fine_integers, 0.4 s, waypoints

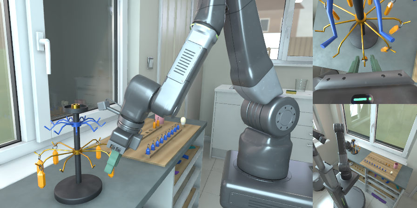R 457 233 94, 37 7 -93, 19 -98 0, 32. Base. Camera 153 710 381, 34 -92 -19, -93 -36 3
45677,23264,9428,-30350,-2974,-5901,3235,0,0,0

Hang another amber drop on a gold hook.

43161,21985,14303,-30350,-2978,-5903,3235,1,10,-1
